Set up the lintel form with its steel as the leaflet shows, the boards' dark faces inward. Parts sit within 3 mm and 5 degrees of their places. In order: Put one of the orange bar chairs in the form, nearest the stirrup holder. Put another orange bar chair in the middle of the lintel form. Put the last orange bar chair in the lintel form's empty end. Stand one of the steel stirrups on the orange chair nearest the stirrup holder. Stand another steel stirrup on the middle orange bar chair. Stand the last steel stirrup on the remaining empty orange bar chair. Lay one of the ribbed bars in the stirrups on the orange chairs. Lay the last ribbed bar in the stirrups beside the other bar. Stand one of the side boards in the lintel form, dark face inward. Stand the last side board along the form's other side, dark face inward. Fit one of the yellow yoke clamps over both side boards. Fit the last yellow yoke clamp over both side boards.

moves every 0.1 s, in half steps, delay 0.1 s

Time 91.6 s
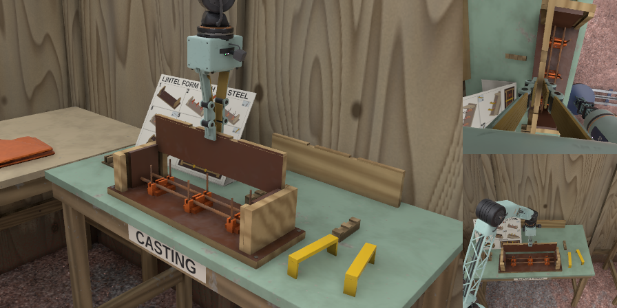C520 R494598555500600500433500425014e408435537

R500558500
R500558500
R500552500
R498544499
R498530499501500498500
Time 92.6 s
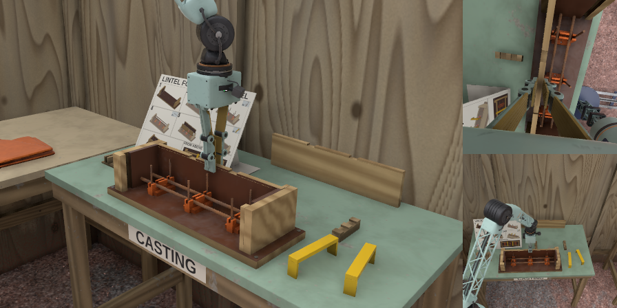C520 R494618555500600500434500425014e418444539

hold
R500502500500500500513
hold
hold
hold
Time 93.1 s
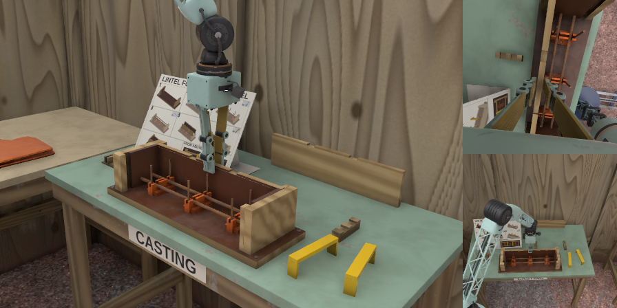C520 R494618555500600500434500425027e418444539

hold
hold
hold
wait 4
R500478500
R504456501498500499515
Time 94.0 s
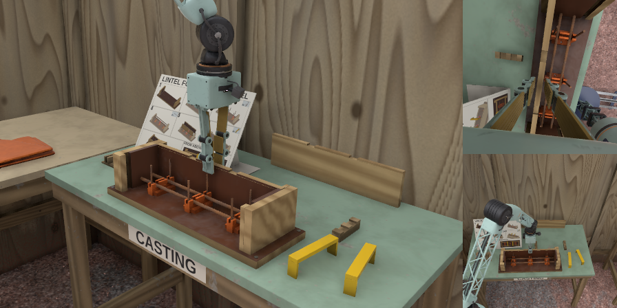C520 R494617555500600500434500425028e417443539

R517442507
R536444520
R561450532498500499500
R583460543
R597476550498502499500
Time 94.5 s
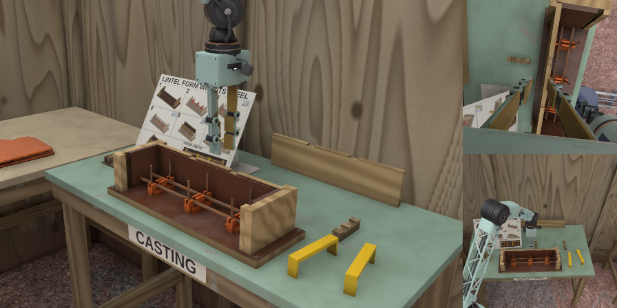C520 R504602560501600499433500425043e417443541

R599486551499502497500
R599494551497500495500
R599498551
R601500551500500494500
R601502551500502494500
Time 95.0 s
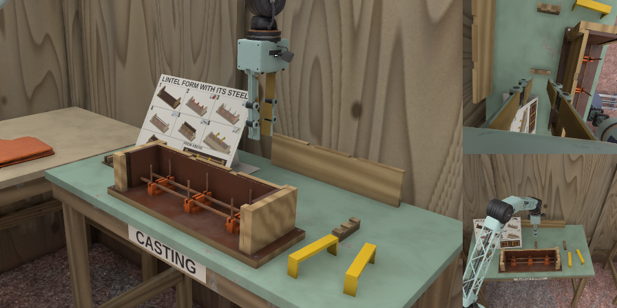C520 R531599574501600496433498426043e432459550

R599506551498502493500
R601510551
R601512551501500492500
R599516551501500492500
R592520548
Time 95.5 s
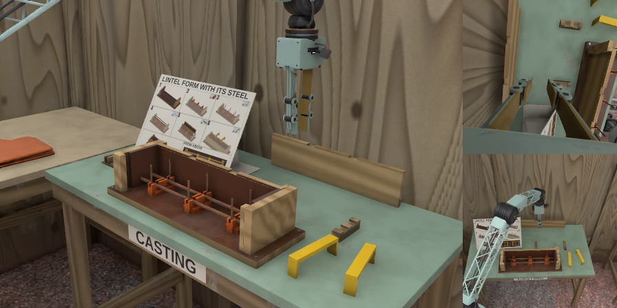C520 R555599587503600495432498427043e446478558

R585524544500500494500
R574528537498500493500
R562536530
R555540526500500494500
R540538519
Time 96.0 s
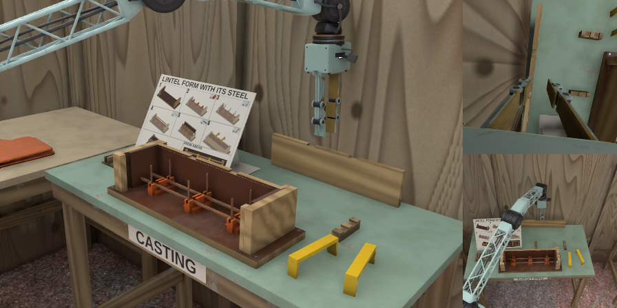C520 R577606599505600493432498427043e463517567

R525536512
R513528504499500496500
R506520502
R501506503
hold
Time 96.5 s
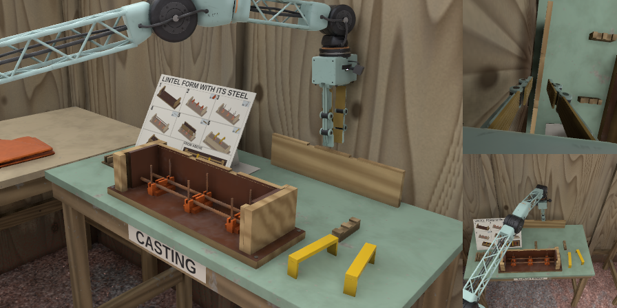C520 R582613601507599493432499427043e465525569

hold
hold
R500520500
R500540500
R500546500
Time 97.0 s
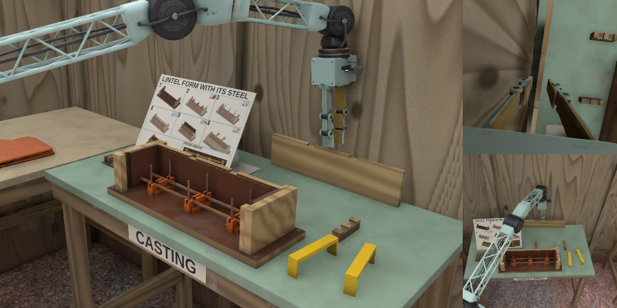C520 R582616601507599493432499427043e465525569

R500534500
R500518500503500499500
hold
R500498500
R502498501500500500464
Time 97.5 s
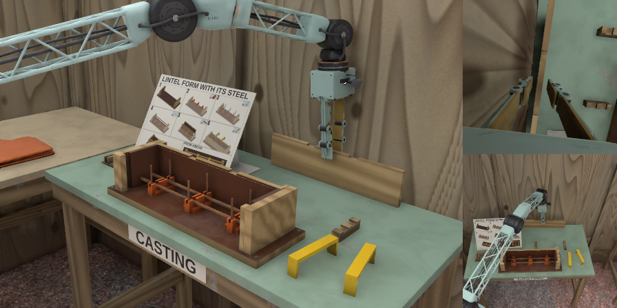C520 R582622601507600494432500427043e465525569

R500500500
hold
hold
hold
hold
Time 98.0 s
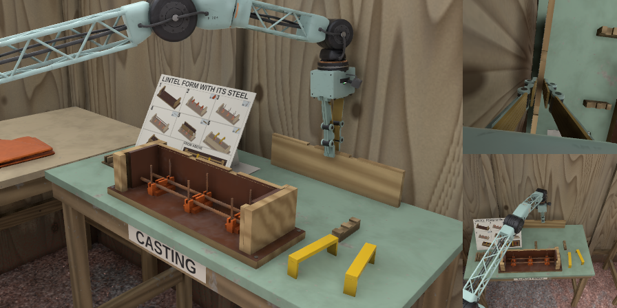C520 R582622601507600493432500427014e465525569

hold
hold
R503480497
R505458491
R507434471
R510422451
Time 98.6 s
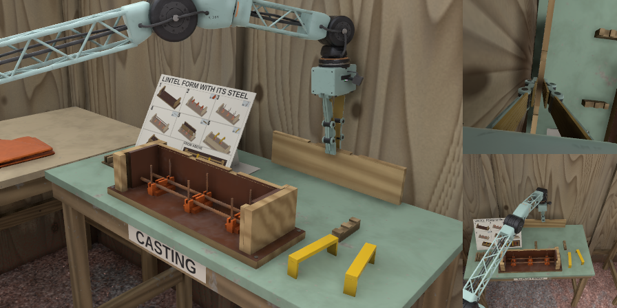C520 R583617600507600493432500427014e465523567

R500418435
R487424429500500500500
R472432430
R461438433
R450444433
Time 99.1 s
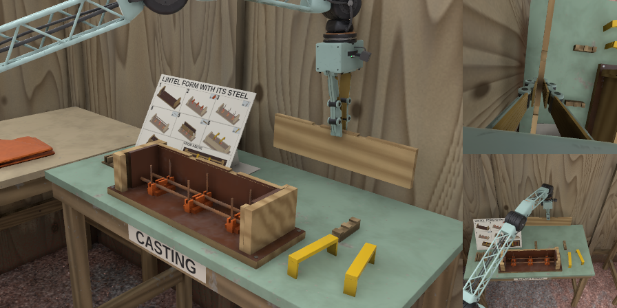C520 R580598582508599494432501427014e458497555

R443446429
R433452426
R428458429499500504500
R423464433
R417470440
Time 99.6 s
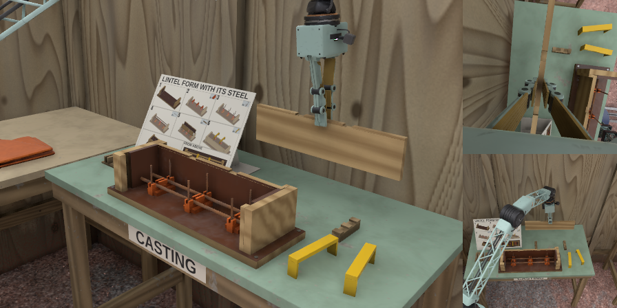C520 R565587564510599494432502427014e445472545

R410474446
R408478454498500506500
R403482461
R399486468498500506500
R398490471
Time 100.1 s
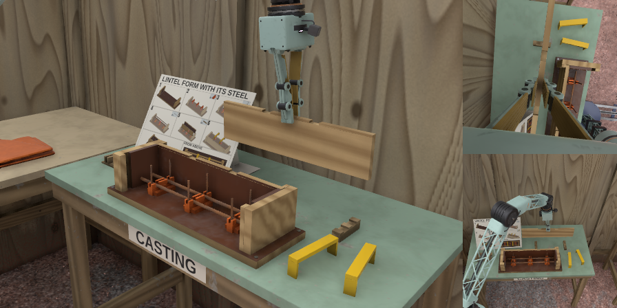C520 R537581548510599494432502426014e421445535

R397490475
R399492476500500506500
R396492477
R396492477
R397494480
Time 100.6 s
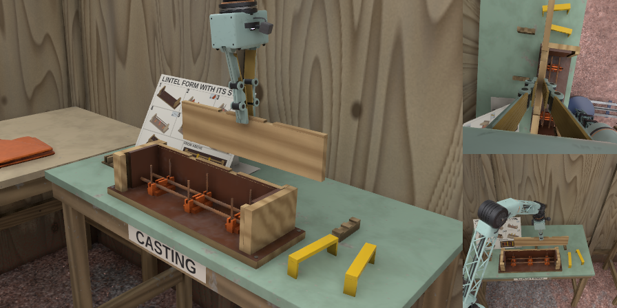C520 R508580541510599494433502426014e400430531

R397496480
R397500480
R406508480498498506500
R418520482
R445526489
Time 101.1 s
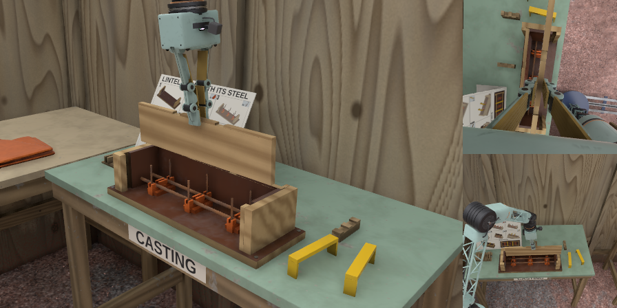C520 R483581536510599493433502425014e385421528

R472528495
R492522499
R500514500
R500506500
hold
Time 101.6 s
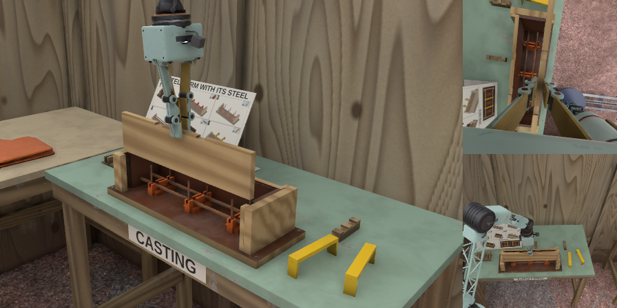C520 R475588534507599493433500425014e385421528

hold
R500500500502500501500
R500504500
R500506500
R500504500
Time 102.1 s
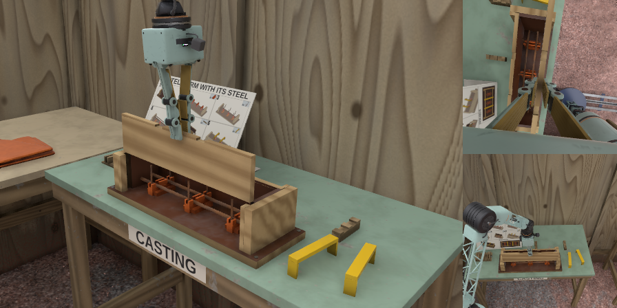C520 R475589534507600494433500425014e386422527

R500506500
R500506500
R500504500
hold
hold
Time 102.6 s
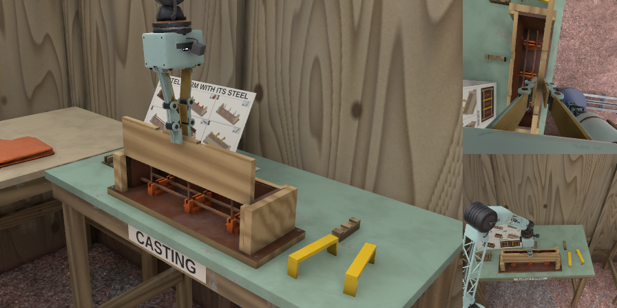C520 R475591534507600494433500425014e387422528

hold
R498512499
R498530499
R500546500
R499554502500500500500
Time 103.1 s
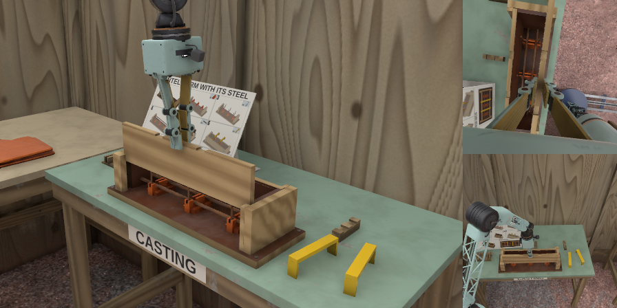C520 R474598534507600494433500425014e391425528

R500560500
R498558499
R500550500
R498544499
R500532500
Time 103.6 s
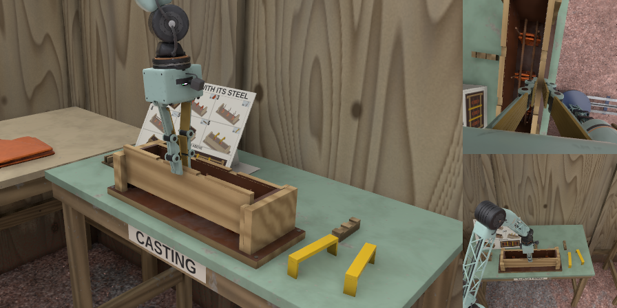C520 R475614534508600494433501425014e403431530

R500520500
R500508500
R500504500
hold
hold
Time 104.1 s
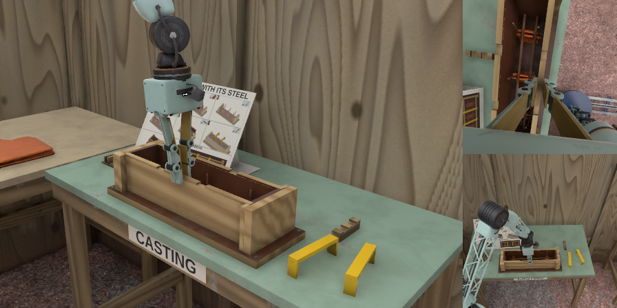C520 R474617534508600494434500425014e406433530

hold
R500500500500500500513
hold
hold
hold
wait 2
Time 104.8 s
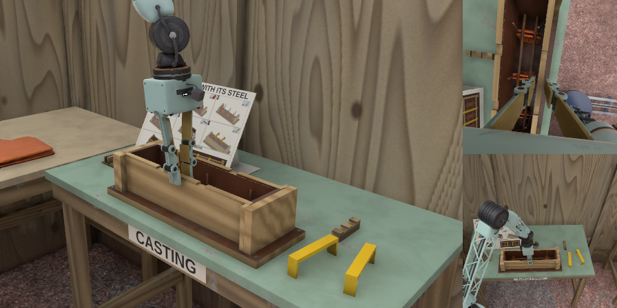C520 R475617534508600494434500425028e406433530

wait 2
R500482500
R500460500500502500500
R508446494500510500500
R521446488501522503524
R540454475501530503500
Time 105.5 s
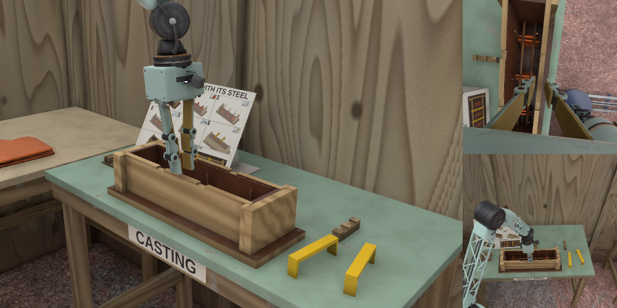C520 R477607532507600494427501431028e399429528

R558460464501534503500
R568470459501536503500
R570480458502536501500
R571486456500536500500
R574490454500536500500
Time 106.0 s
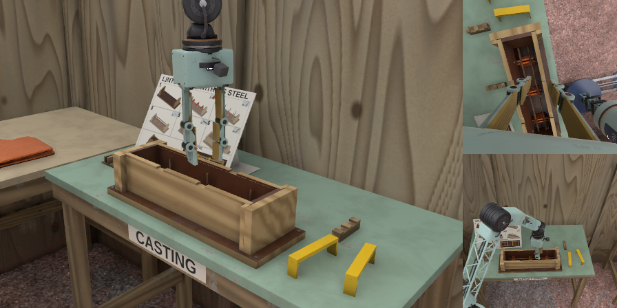C520 R494599522502600494409500459052e406433522

R574494454501534498500
R574496454499534497500
R574498454499536497500
R574500454501536498500
R572502454501534496500
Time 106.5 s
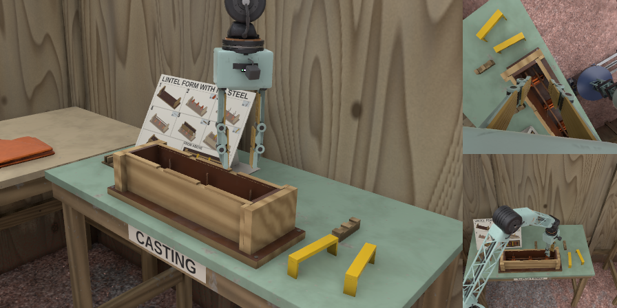C520 R514597509499600495400499492052e420443515

R573506456501534496500
R573510456499536497500
R571516456499536497500
R568522457501534496500
R568528457502534494500
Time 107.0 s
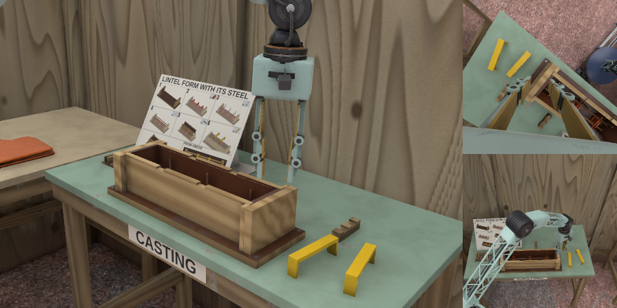C520 R534600497497600497404498526052e434457508

R565538460499536496500
R560548463499536496500
R555560467500534494500
R545568472500534494500
R531572481499532496500
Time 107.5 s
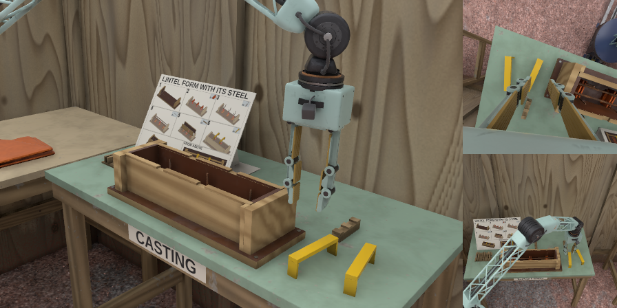C520 R550614488498600499418499557052e448474501

R521570488499530496500
R510556495500524494500
R503540497500516494500
R500526500501510496500
R500518500501506498500
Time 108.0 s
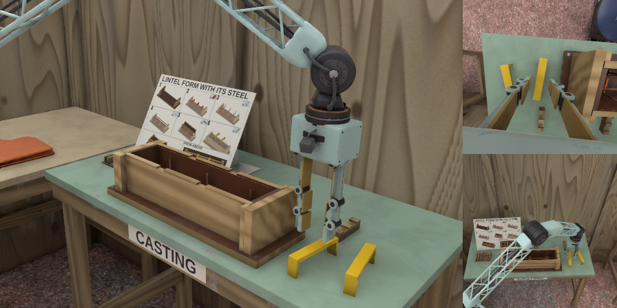C520 R553628486500600500431500573052e453482499

R500508500
hold
hold
R499512502500502500500
R499528502
